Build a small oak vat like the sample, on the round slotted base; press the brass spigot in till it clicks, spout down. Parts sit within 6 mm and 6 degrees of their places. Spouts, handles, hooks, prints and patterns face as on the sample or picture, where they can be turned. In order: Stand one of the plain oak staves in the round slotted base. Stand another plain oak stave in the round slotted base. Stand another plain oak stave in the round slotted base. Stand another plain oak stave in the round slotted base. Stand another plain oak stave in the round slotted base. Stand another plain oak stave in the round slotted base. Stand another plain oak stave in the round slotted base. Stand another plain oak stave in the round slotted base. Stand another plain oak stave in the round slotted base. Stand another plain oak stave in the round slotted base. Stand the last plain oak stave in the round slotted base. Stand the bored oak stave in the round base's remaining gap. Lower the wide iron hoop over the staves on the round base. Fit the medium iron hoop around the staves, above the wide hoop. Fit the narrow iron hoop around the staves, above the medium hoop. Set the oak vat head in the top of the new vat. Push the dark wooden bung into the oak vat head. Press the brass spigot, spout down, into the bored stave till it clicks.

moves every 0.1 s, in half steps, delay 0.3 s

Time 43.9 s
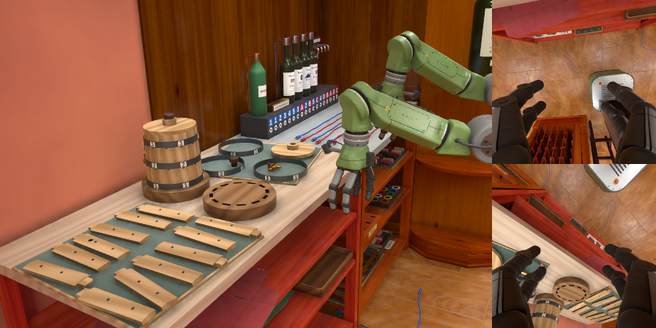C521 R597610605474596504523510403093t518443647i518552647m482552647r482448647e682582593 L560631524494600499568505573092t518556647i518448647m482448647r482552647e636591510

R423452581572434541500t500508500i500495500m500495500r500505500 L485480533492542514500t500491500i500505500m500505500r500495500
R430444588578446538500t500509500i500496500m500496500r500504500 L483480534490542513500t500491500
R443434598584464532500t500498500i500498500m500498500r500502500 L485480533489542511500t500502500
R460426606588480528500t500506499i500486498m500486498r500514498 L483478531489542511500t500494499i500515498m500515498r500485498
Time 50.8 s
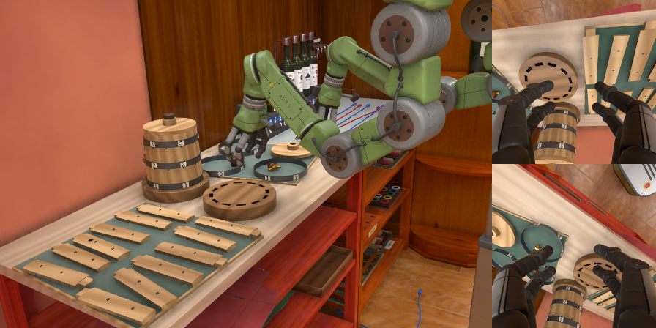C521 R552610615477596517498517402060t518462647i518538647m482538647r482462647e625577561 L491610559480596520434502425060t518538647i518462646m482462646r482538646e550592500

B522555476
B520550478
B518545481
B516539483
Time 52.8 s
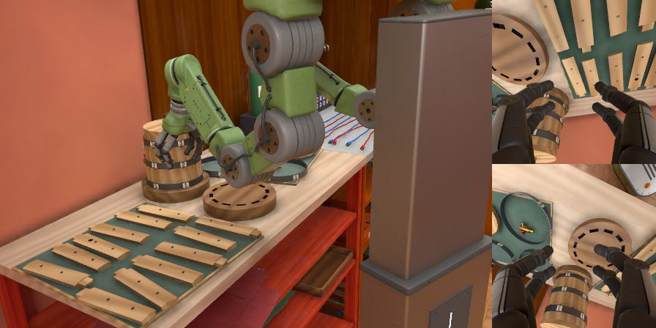C521 R518610607480596521482517403060t518462647i518538647m482538647r482462647e581577541 L449610561483596523423502437060t518538647i518462646m482462646r482538646e497592494

L518520493496494496500t500491499i500512499m500512499r500488499
L538544487494488492500t500497500i500502500m500502500r500498500
L562568483490482487500t500492499i500511499m500511499r500489499
L576586480487478485500t500502501i500497501m500497501r500503501
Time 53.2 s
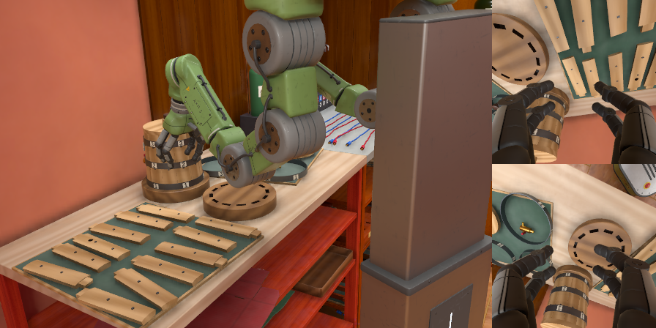C521 R519610607480596521482517403060t518462647i518538647m482538647r482462647e581577541 L450610561483596523423502436059t518537647i518463646m482463646r482537646e497593493

L583592478483476483500
L582594477483474483500
L579592477484476485500
L565578480487480487500
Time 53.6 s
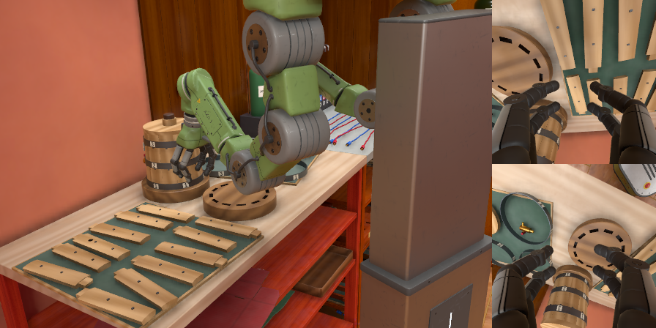C521 R519610607480596521482517403060t518462647i518538647m482538647r482462647e581577541 L461623558489598515431503428044t518531646i518471646m482471646r482529646e503596489

L548558486491486492500
L527536493496492496500
L511524494
L501512499
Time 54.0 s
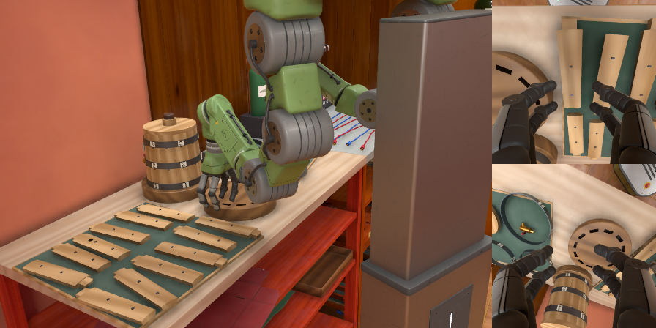C521 R519610607480596521482517403060t518462647i518538647m482538647r482462647e580577541 L476642553498600502445501417052t518534647i518466647m482466647r482534647e508599483

hold
hold
hold
L501514499
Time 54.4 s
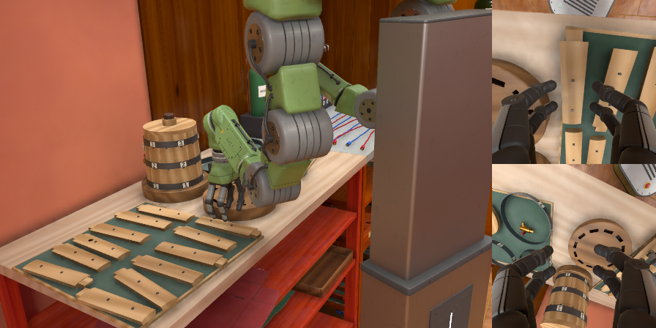C521 R519610607480596521482517403060t518462647i518538647m482538647r482462647e580577541 L480648552500600500448500415052t518534647i518466647m482466647r482534647e509600482

L503530497
L503540497
L503542500
L503536500
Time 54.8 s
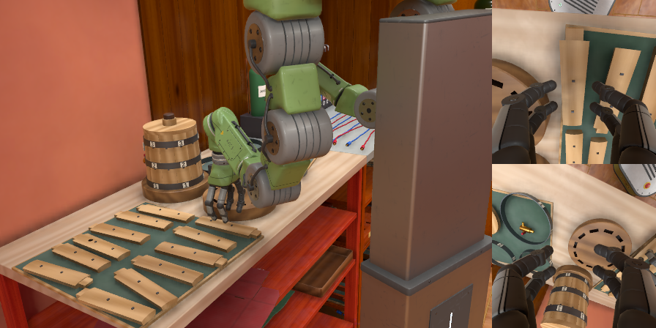C521 R519610607480596521482517403060t518462647i518538647m482538647r482462647e581577541 L480650552500600500448500415052t518534647i518466647m482466647r482534647e509600482

L501526499
L500514497500500500500
hold
hold
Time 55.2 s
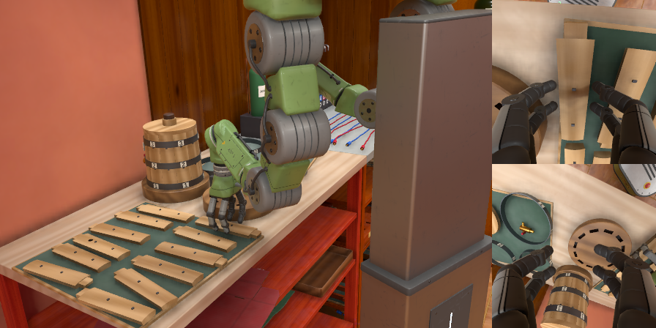C521 R519610607480596521482517403060t518462647i518538647m482538647r482462647e581577541 L480658553500600500448500415052t518534647i518466647m482466647r482534647e510602481

hold
L501500499r500501500
Rt500502500i500498500m500498500r500502500 Lt500497500i500502500m500502500r500498500
R497496497497504503500t500507500i500493500m500493500r500507500 Lt500494500i500506500m500506500r500495500
R494494497494508506500t500512500i500488500m500488500r500512500
R487488496486516511500t500512500i500488500m500488500r500512500e493498513 Lt500494500i500506500m500506500r500495500
R480484494477526517500t500505499i500492498m500492498r500508498e490494521 L501498499t500499500i500500499m500501500r500495500
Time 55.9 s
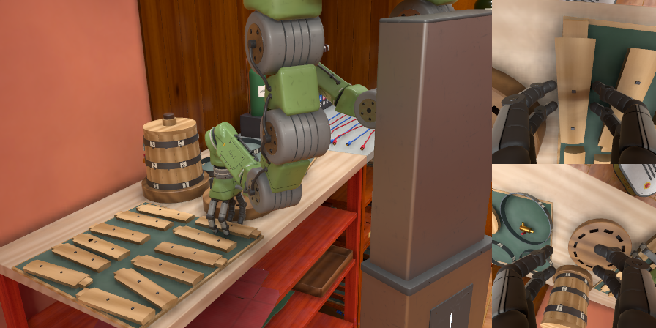C521 R519610607480596521482517403060t518462647i518538647m482538647r482462647e580577541 L480659552500600500447500415052t518534647i518466647m482466647r482534647e510603481

R472478495468536524500t500501500i500499500m500499500r500501500e486490528 Lt500499499r500494499
R465472493461544526500t500503499i500496499m500496499r500504499e486484531 Lt500495498i500506498m500505498r500497499
R462470493455548526500t500513497i500484496m500484496r500516496e486480534 Lt500485496i500521495m500521494r500483496
R462470493451548524500t500502500i500498500m500498500r500502500e489476534 L501496499t500476492i500535488m500534487r500470489e499504501
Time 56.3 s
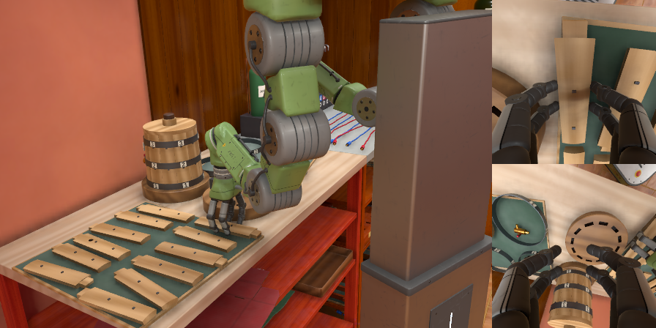C521 R516608606475596514470506405035t518475647i518526647m482526647r482474647e579576543 L480659552500600500448500415044t518530648i518469647m482470647r482531647e510603481

R462470493448546522500e490474533 L501488499t500471489i500540483m500539483r500463484e499506504
R462470490448544519500 L501476499i500538484
R466472492452538514500 L500458503501504499500t500472489i500536484m500536484r500465485
R472478492459532510500 L501446507503512494500t500473490i500536485m500535485r500466486
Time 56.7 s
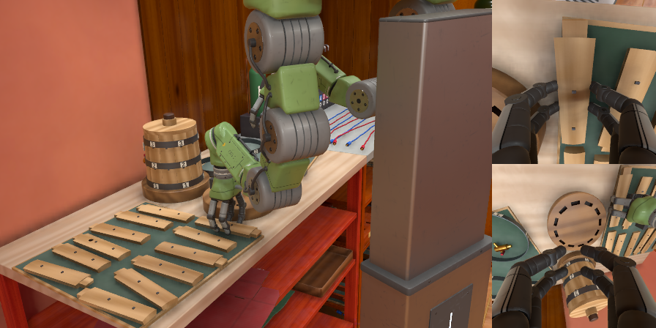C521 R507603605460592496443472423018t518482645i518516644m482516644r482484644e577572550 L480659552500600500448500415041t518528647i518472646m482472646r482528646e510603481

R480482494469522506500 L503444520508530486500i500535486r500467487
R487488496479514504500 L504446532515552476500
R494496497 L505444547527570467500
R499500499497502500500 L506438557537582466500t500474491m500534486
